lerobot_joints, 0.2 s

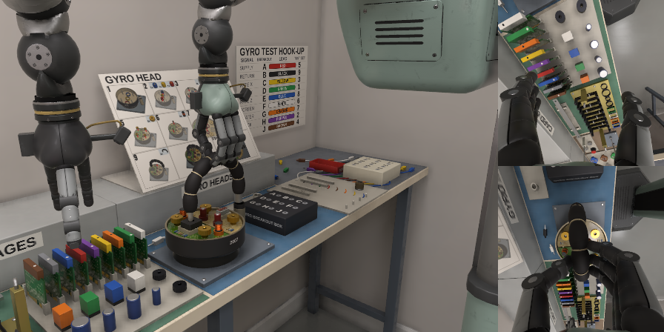R joints 102 0 -109 100 -70 8 13, 427 63 215, 0 -1 -100, -100 5 0, 20, tips 0 -20 144, 23 18 146, 0 18 147, -23 18 146. L joints 108 67 -125 116 -70 -1 107, 434 370 182, 0 -2 -100, -88 48 -1, 126, tips 0 75 145, 23 -73 147, 0 -74 147, -23 -74 147. Torso joints 843. Base. Camera -134 651 427, 60 -75 -28, -78 -63 0
{"right_j1.pos": 101.7, "right_j2.pos": 0.0, "right_j3.pos": -108.7, "right_j4.pos": 100.4, "right_j5.pos": -69.9, "right_j6.pos": 8.1, "right_j7.pos": 12.5, "right_grip.pos": 16, "right_thumb_x.pos": 0.0, "right_thumb_y.pos": -19.9, "right_thumb_z.pos": 144.0, "right_index_x.pos": 23.0, "right_index_y.pos": 17.6, "right_index_z.pos": 146.4, "right_middle_x.pos": 0.0, "right_middle_y.pos": 17.9, "right_middle_z.pos": 146.5, "right_ring_x.pos": -23.0, "right_ring_y.pos": 17.7, "right_ring_z.pos": 146.3, "left_j1.pos": 108.1, "left_j2.pos": 66.9, "left_j3.pos": -125.3, "left_j4.pos": 115.6, "left_j5.pos": -69.6, "left_j6.pos": -1.0, "left_j7.pos": 107.5, "left_grip.pos": 100, "left_thumb_x.pos": 0.0, "left_thumb_y.pos": 75.3, "left_thumb_z.pos": 145.1, "left_index_x.pos": 23.0, "left_index_y.pos": -73.3, "left_index_z.pos": 147.0, "left_middle_x.pos": 0.0, "left_middle_y.pos": -74.1, "left_middle_z.pos": 146.7, "left_ring_x.pos": -23.0, "left_ring_y.pos": -74.1, "left_ring_z.pos": 146.6, "t1.pos": 843.3, "forward.pos": 0.0, "left.pos": 0.0, "turn_left.pos": 0.0}

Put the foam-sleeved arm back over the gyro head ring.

{"right_j1.pos": 100.8, "right_j2.pos": -0.2, "right_j3.pos": -109.4, "right_j4.pos": 100.1, "right_j5.pos": -69.3, "right_j6.pos": 7.2, "right_j7.pos": 12.4, "right_grip.pos": 4, "right_thumb_x.pos": 0.0, "right_thumb_y.pos": 9.1, "right_thumb_z.pos": 130.0, "right_index_x.pos": 23.0, "right_index_y.pos": 1.6, "right_index_z.pos": 140.5, "right_middle_x.pos": 0.0, "right_middle_y.pos": 0.9, "right_middle_z.pos": 140.5, "right_ring_x.pos": -23.0, "right_ring_y.pos": 1.6, "right_ring_z.pos": 140.4, "left_j1.pos": 108.1, "left_j2.pos": 66.9, "left_j3.pos": -125.3, "left_j4.pos": 115.6, "left_j5.pos": -69.6, "left_j6.pos": -1.0, "left_j7.pos": 107.5, "left_grip.pos": 100, "left_thumb_x.pos": 0.0, "left_thumb_y.pos": 75.3, "left_thumb_z.pos": 145.6, "left_index_x.pos": 23.0, "left_index_y.pos": -73.4, "left_index_z.pos": 146.8, "left_middle_x.pos": 0.0, "left_middle_y.pos": -73.7, "left_middle_z.pos": 146.5, "left_ring_x.pos": -23.0, "left_ring_y.pos": -73.3, "left_ring_z.pos": 146.6, "t1.pos": 843.3, "forward.pos": 0.1, "left.pos": 0.1, "turn_left.pos": 0.0}
